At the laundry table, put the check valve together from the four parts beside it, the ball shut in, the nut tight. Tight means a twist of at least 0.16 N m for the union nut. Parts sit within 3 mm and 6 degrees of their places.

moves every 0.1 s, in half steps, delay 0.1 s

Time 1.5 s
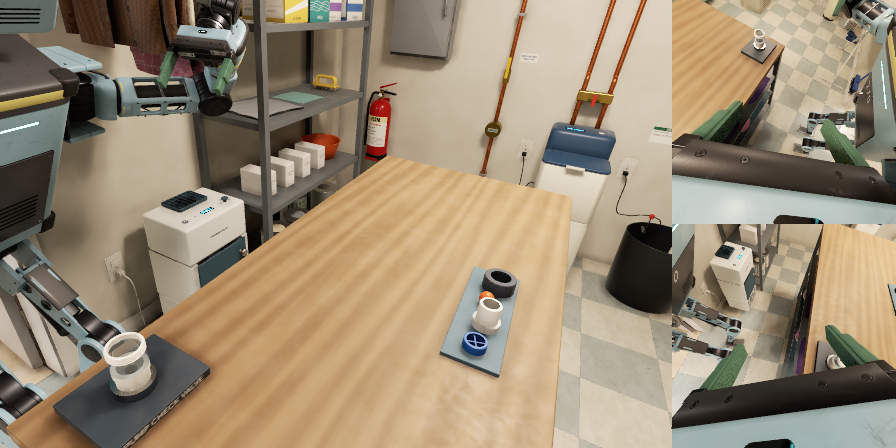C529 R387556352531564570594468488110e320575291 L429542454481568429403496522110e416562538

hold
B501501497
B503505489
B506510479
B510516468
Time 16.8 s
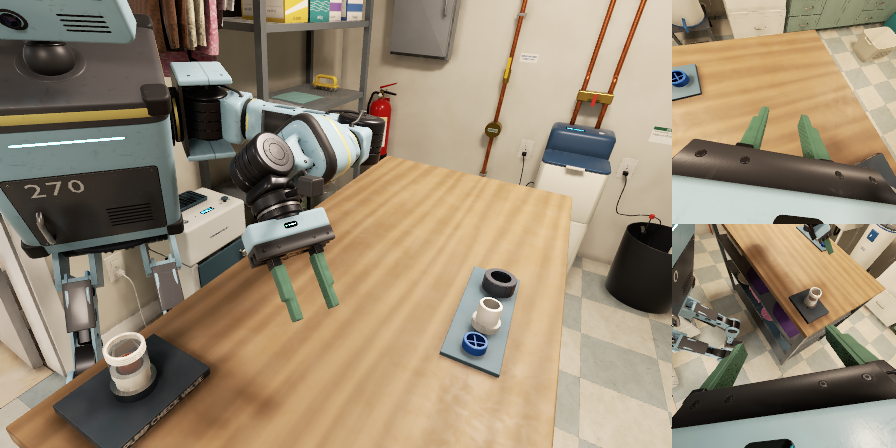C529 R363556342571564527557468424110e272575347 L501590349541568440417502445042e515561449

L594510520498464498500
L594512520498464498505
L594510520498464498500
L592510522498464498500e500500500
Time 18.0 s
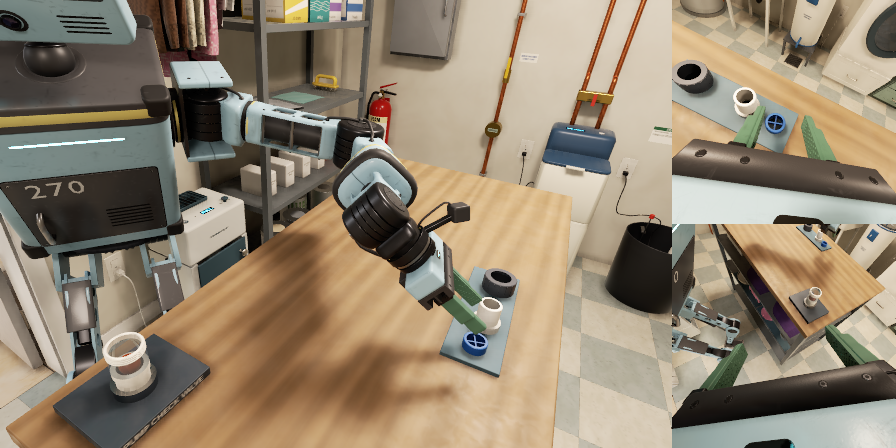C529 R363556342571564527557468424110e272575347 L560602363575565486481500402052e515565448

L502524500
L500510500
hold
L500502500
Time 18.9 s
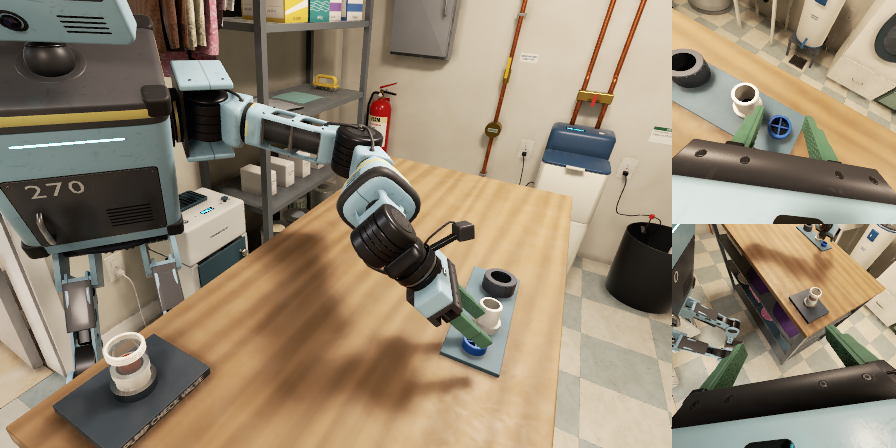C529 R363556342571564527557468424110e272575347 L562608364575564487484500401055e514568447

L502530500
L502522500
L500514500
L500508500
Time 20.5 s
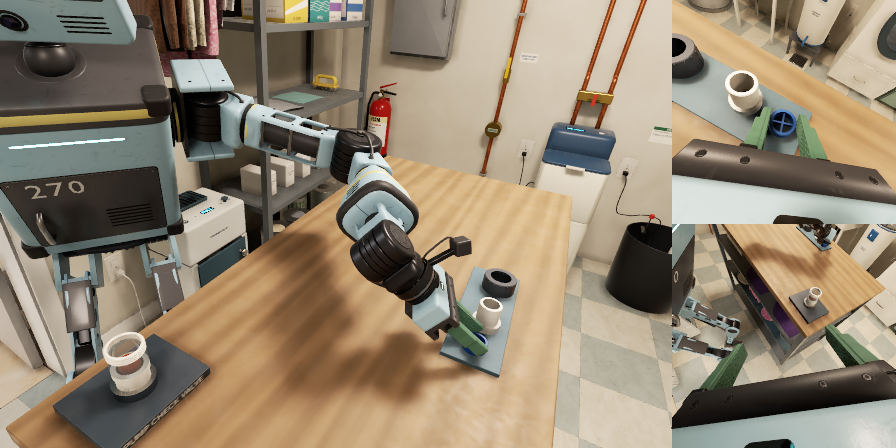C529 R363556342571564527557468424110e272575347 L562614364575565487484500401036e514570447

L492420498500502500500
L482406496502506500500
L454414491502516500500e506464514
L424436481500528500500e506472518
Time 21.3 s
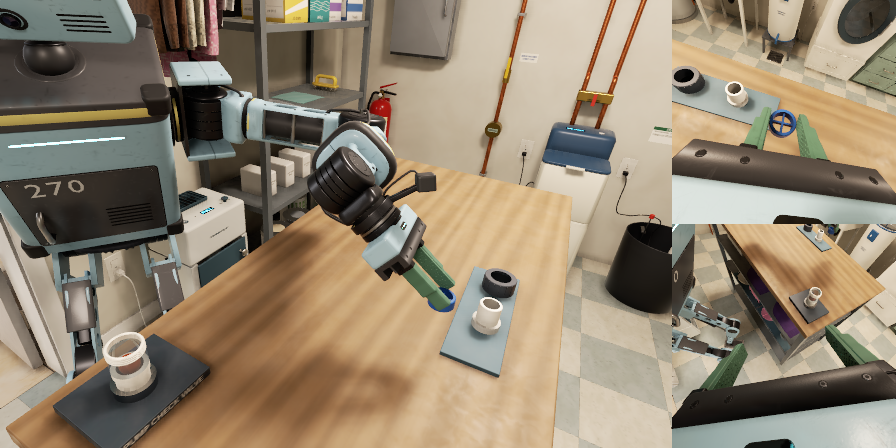C529 R363556342571564527557468424110e272575347 L541589359570564469459500409036e516561451

L390496476500538500500
L388496476500538500500
L388498476500540502500
L388498474500540502500
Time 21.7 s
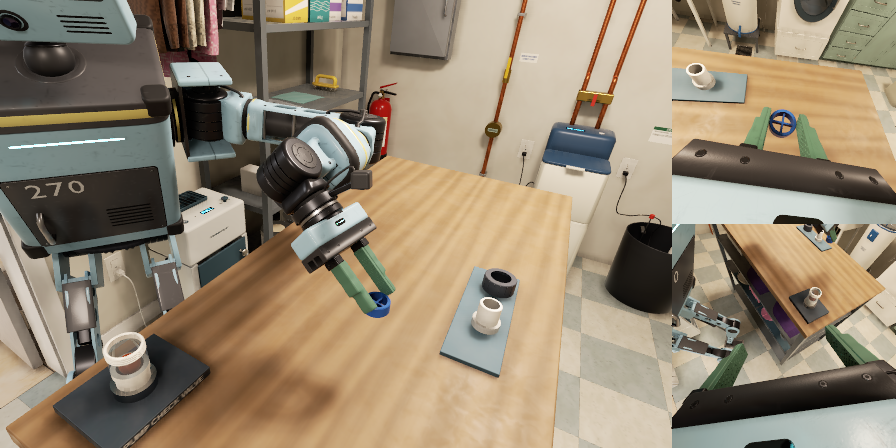C529 R363556342571564527557468424110e272575347 L517588353558564450435500424036e516562451

L388498476500538500500e494496474
L388498478500538500500e491494470
L388496478500538500500e489498464
L388498478502538500500e487502458
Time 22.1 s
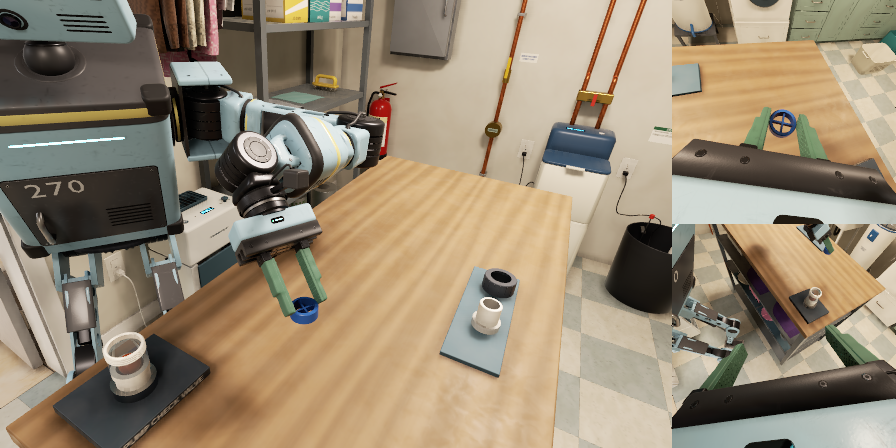C529 R363556342571564527557468424110e272575347 L492588348541564435416500446036e515561446

L386496478500540500500e485502458
L386494478500540500500e483500456
L386496480500538502500e481500452
L388498482500538502500e477500450
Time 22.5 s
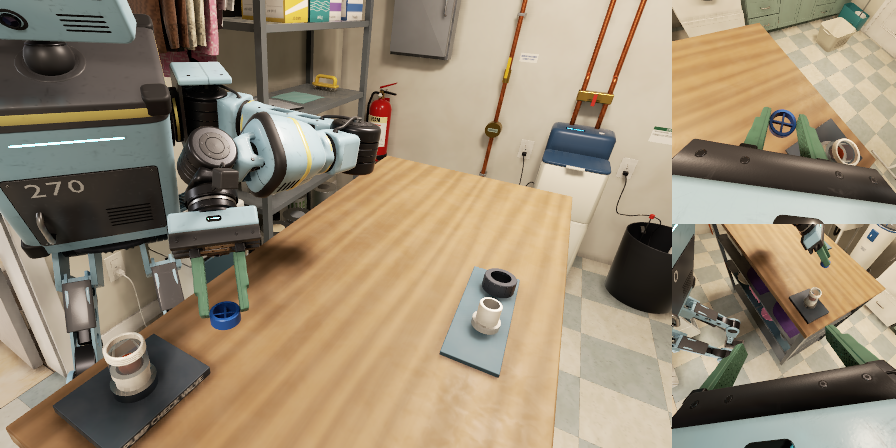C529 R363556342571564527557468424110e272575347 L467587343521564426404501473036e511562436

L390500482500538500500e475502450
L398504484500536500500e471504452
L430518489500524500500e479512468
L466530495500512500500e492518488
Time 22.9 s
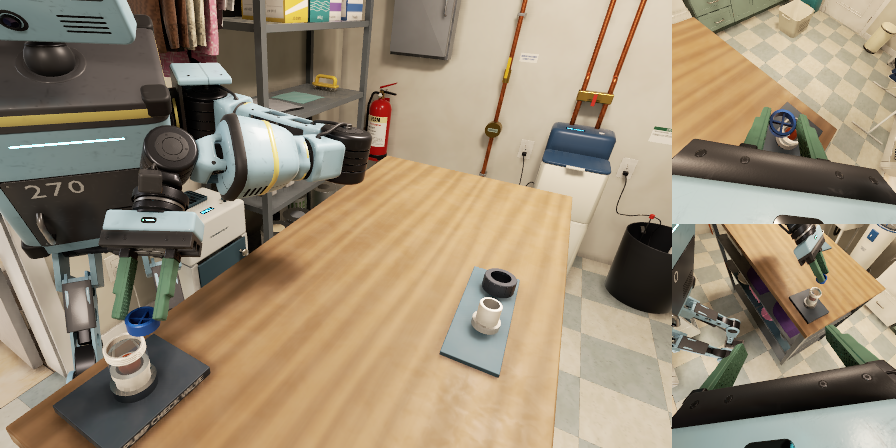C529 R363556342571564527557468424110e272575347 L443587339499564424400500501036e506562425

L490524498
L498510500
hold
hold
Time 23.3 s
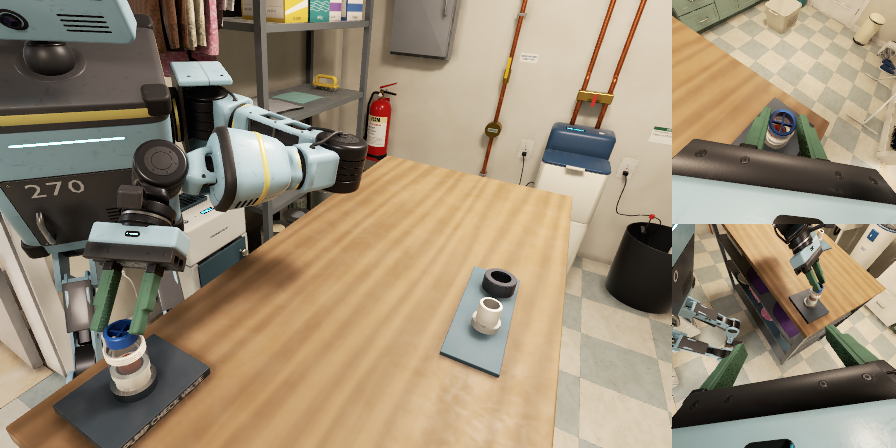C529 R363556342571564527557468424110e272575347 L439591339495564424400500506036e505565423

hold
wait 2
L500508500
L500514498
L500516498
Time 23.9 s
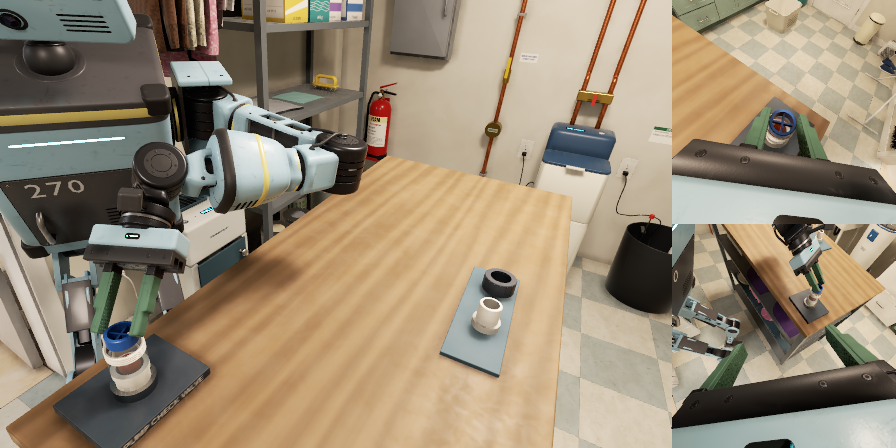C529 R363556342571564527557468424110e272575347 L439592339495565424400500506036e505565423

L500512500
L500508500
L500506500
hold
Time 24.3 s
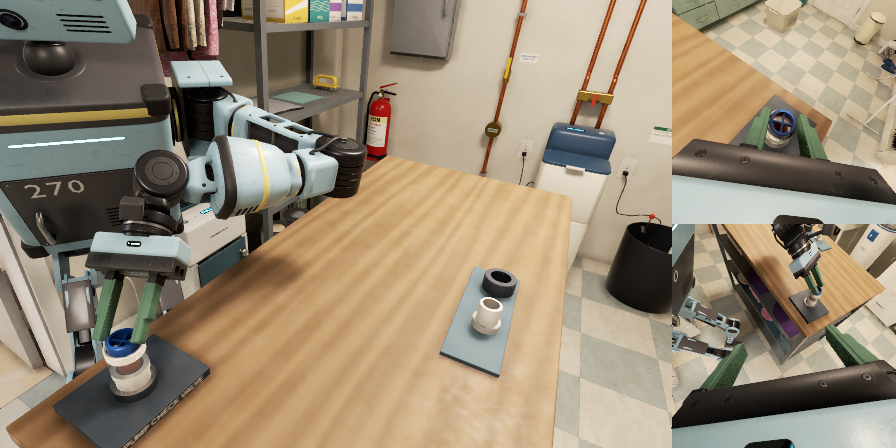C529 R363556342571564527557468424110e272575347 L439595338495564424400500506036e505567424

hold
hold
L500500500500500500512
hold
hold
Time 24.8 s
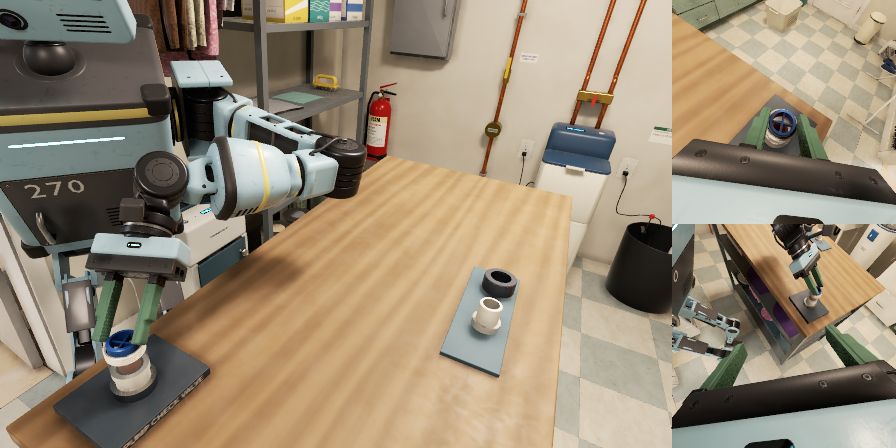C529 R363556342571564527557468424110e272575347 L439595338495564424400500506045e504567424

hold
L502488502
L506466502
L530458507500496500500
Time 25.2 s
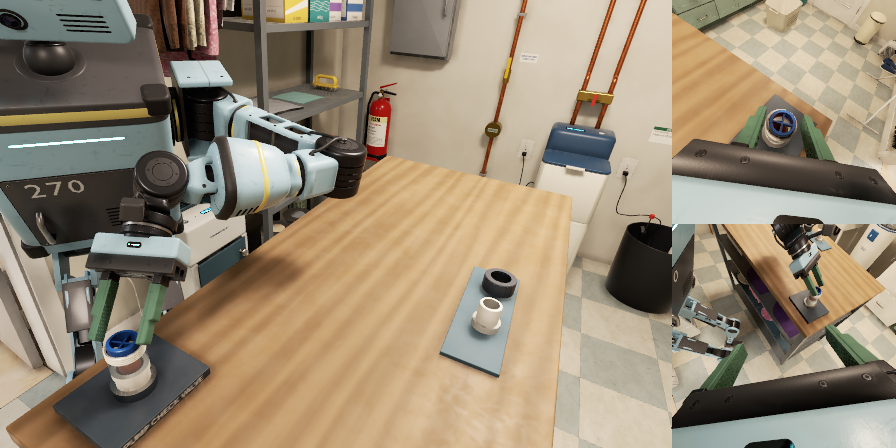C529 R363556342571564527557468424110e272575347 L439594339495564424400500506048e505567424

L568468519500488500500e529476548
L598482526500484500500e539482573
L608492528500482500500e537490579
L610498528500482500500e531496581
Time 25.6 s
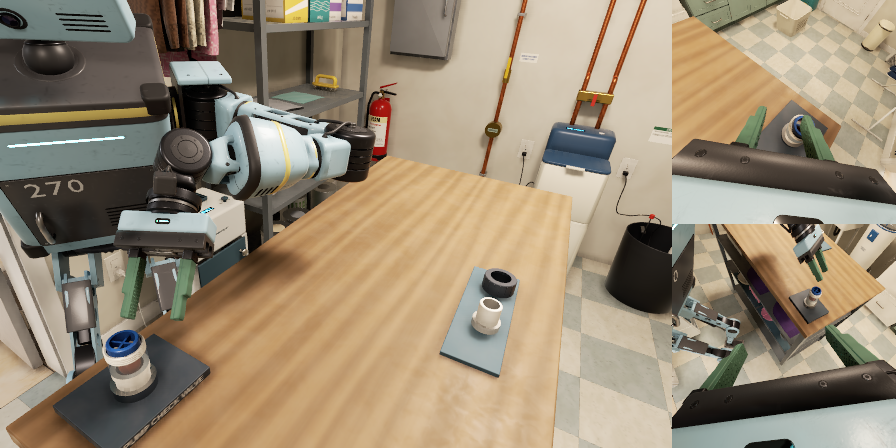C529 R363556342572564527557468424110e272575347 L452587342501564423400500499048e510562433

L610498528500482500500e525496582
L610498528500480500500e521494580
L611502530500480500500e515496576
L611504530500482500500e511496574
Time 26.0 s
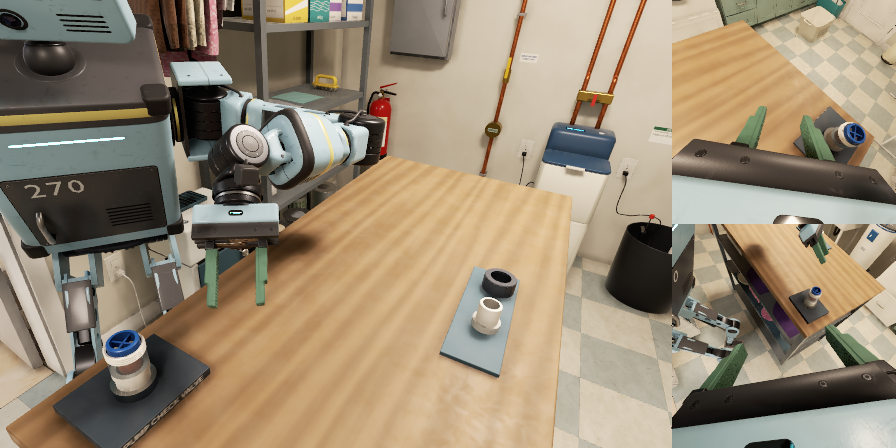C529 R363556342572564527557468424110e272575347 L476587348512564424401500485048e516561451

L611508530500482500500e507496570
L611510530500482500503e503498564
L609510530500482500500e501496558
L609512530500480500500
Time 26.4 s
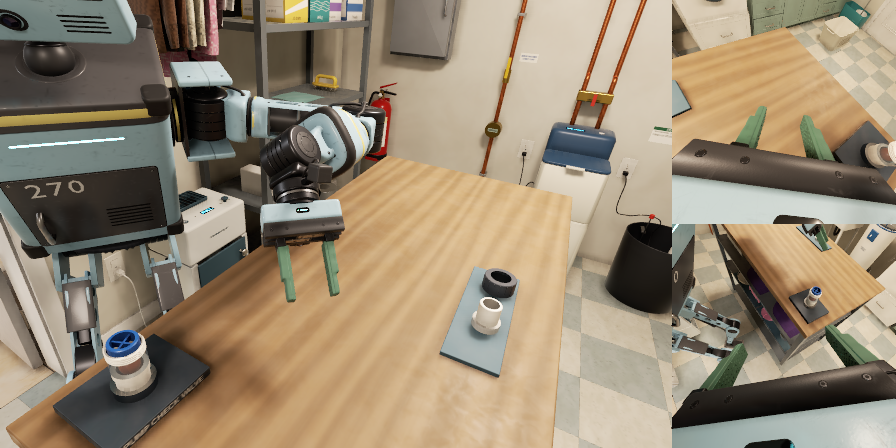C529 R363556342572564527557468424110e272575347 L500588355522564427404500471052e517560466

L609512530500480500500
L609512530500482498500
L609512530500482498500
L609510530500482500503
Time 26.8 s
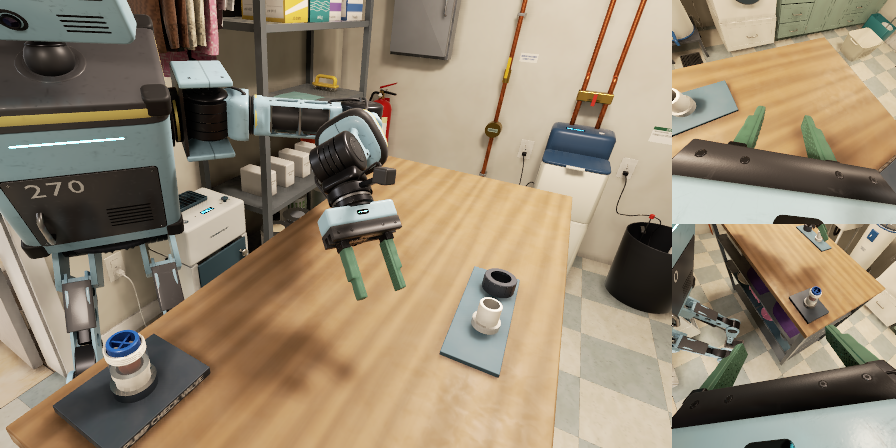C529 R363556342571564527557468424110e272575347 L524591362532564431409500458051e517560476

L609512530500482500500
L609512532500482500500
L609512532500480500500
L607514530500480500500e500496502
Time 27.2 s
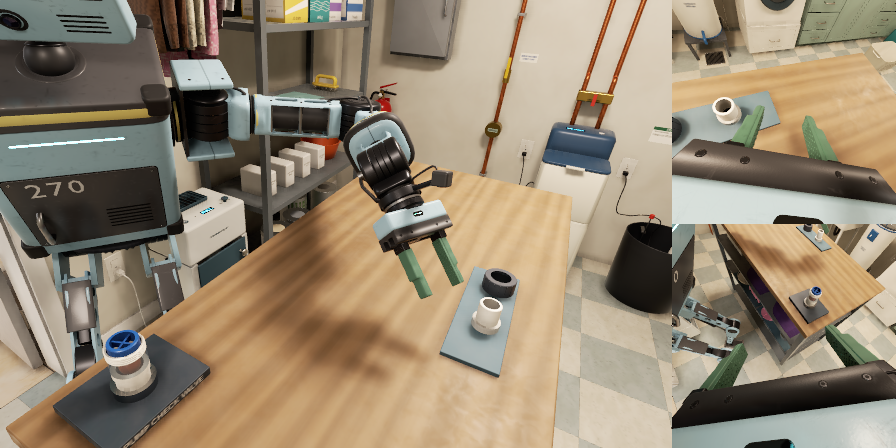C529 R363556342571564527557468424110e272575347 L548594368541565435416500446054e516560481

L602518528500482500500
L580524523500486498500
L542536513
L514532504
